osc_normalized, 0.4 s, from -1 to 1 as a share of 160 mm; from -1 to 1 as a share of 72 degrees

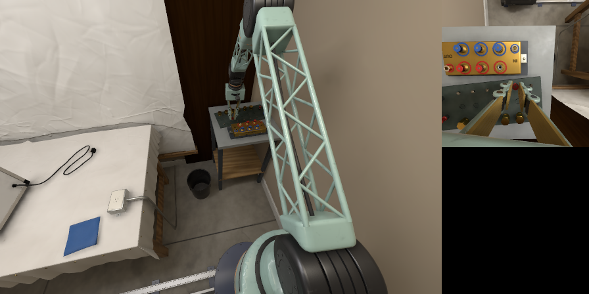R 958 -85 94, 2 0 -100, 16 99 1, 18. Camera 55 194 859, 63 -13 -77, -20 -98 0

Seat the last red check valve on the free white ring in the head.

[-0.295, -0.252, 0.071, 0.000, 0.000, 0.000, 0.86]
